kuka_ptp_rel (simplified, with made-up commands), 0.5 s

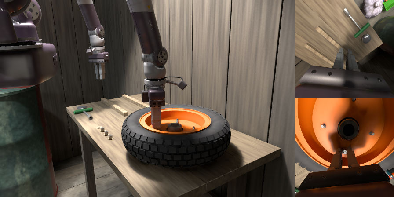R joints -18 47 38 77 1 19 -145, 435 -65 95, -1 0 -100, -32 -95 0, 20. L joints 41 35 29 91 0 24 1, 359 452 187, 0 0 -100, -67 74 0, 13. Torso joints 834. Base. Camera 142 -721 380, 36 89 -27, 92 -39 -4

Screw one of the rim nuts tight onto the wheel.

R: PTP_REL {A1 -0.04, A2 0.12, A3 -0.15, A4 0.05, A5 -0.01, A6 -0.04, A7 12.59}
R: GRIP(7.2)
